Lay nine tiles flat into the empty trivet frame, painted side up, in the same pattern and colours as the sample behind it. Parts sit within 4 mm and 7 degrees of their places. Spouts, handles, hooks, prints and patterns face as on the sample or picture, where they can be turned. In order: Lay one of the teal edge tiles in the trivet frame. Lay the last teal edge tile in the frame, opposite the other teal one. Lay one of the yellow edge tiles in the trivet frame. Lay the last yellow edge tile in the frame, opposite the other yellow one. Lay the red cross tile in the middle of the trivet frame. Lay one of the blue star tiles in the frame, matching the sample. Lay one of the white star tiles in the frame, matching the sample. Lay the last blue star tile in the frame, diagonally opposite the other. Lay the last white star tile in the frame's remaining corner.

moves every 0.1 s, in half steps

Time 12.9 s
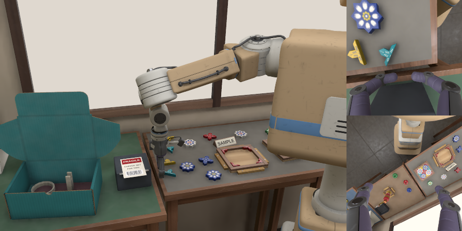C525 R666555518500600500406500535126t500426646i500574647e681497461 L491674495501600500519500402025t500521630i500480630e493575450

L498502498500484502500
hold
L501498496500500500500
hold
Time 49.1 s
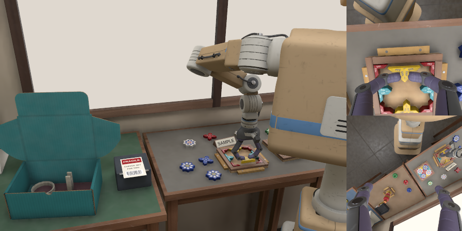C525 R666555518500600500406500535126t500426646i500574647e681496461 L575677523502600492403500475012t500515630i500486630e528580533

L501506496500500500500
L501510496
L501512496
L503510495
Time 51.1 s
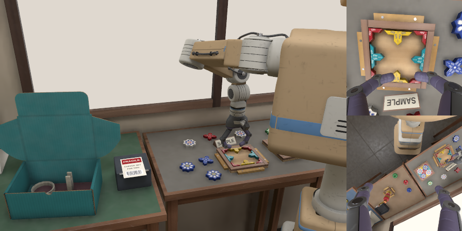C525 R666555518500600500406500535126t500426646i500574647e681497461 L566671538502600494406500465036t500527630i500474631e520573530

L439496608505478503500
L437496609507478503500
L440496606507478503500
L445498599505480503500e532496521
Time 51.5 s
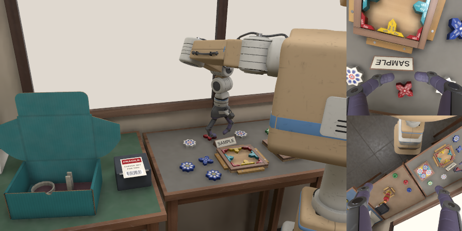C525 R666555518500600500406500535126t500426646i500574647e681496461 L550671565502600497415500448036t500527630i500474631e520571531

L450500587505482503500
L465500563505486503500
L477500536505492503500
L491500514
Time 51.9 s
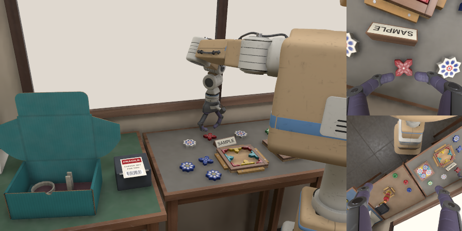C525 R667555518500600500406500535126t500426646i500574647e681496461 L543672577501600500419500441036t500527630i500474631e527572535

L498498500
hold
hold
hold
hold
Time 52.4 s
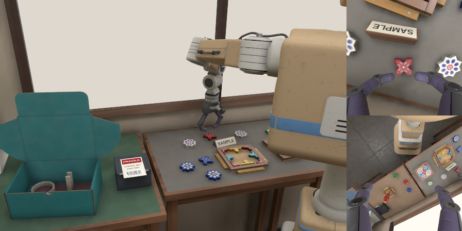C525 R666555518500600500406500535126t500426646i500574647e681496461 L543672578500600500419500441036t500527630i500474631e527572535

L503514497
L503530497
L501534496
L502530498
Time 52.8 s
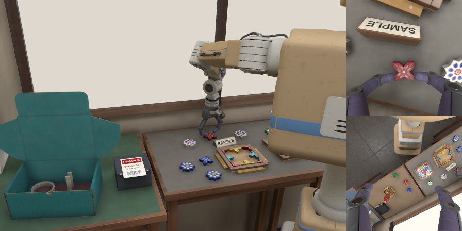C525 R667555518500600500406500535126t500426646i500574647e681496461 L543678578500600500419500441036t500527630i500474631e530575535

L502522498
L501514496
L501506496
hold
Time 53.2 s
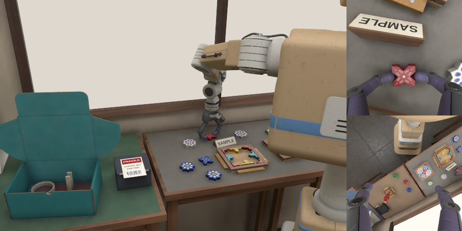C525 R666555518500600500406500535126t500426646i500574647e681496461 L543682578500600500419500441036t500527630i500474631e532578535

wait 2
Lt500494500i500505500
hold
Lt500495500i500505500
Lt500502500i500501500
Lt500500499i500504498
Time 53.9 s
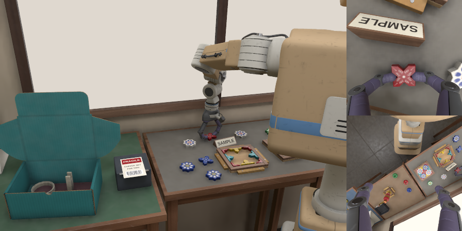C525 R666555518500600500406500535126t500426646i500574647e681496461 L543682578500600500419500441028t500522630i500477631e532578535

Lt500498498i500507497
Lt500495497i500508496
Lt500496498i500506497
L501492496t500494498i500508497
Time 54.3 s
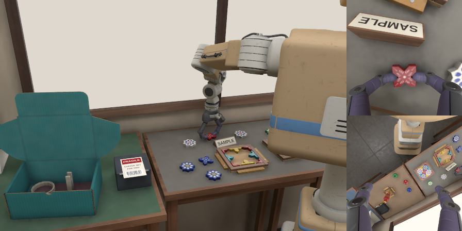C525 R666555518500600500406500535126t500426646i500574647e681496461 L543682578500600500419500441028t500523630i500479630e532578535

L501484496
L502476498
L502470498
L503466495
